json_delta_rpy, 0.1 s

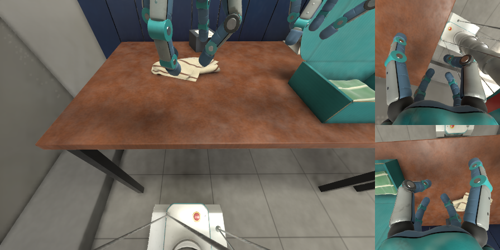R 411 -210 225, 1 0 -100, 74 68 1, 30, tips 0 -25 123, 76 0 122, 0 18 123, -33 0 124. L 321 1 220, 0 1 -100, -38 -93 -1, 29, tips 0 25 123, 75 0 122, 0 -18 123, -33 0 123. Base. Head 0 52. Camera 149 -1 289, 62 0 -79, 0 -100 0

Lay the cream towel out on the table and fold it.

{"right": {"position": {"x": 0.6, "y": 0.0, "z": -0.2}}, "left": {"position": {"x": 0.6, "y": 0.0, "z": -0.2}}, "base": {"forward": 14.6, "left": 0.2, "turn_left": 0.2}}
